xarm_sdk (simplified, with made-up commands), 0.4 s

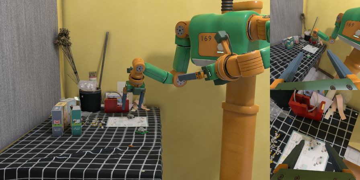R 211 -382 59, -18 -42 -89, -92 40 -1, 69. L 366 99 274, -29 -94 -20, -94 23 25, 80. Camera 1075 654 378, -64 -75 -18, -76 65 0
right.set_servo_cartesian([210.7, -381.8, 58.6, -179.7, -26.8, -113.7])
right.set_gripper_position(735)
left.set_servo_cartesian([366.0, 99.2, 273.6, 128.9, -71.1, -54.4])
left.set_gripper_position(850)

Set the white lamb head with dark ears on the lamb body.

right.set_servo_cartesian([210.4, -383.2, 53.4, -179.7, -26.9, -115.2])
left.set_servo_cartesian([365.8, 99.1, 273.6, 129.0, -71.1, -54.5])
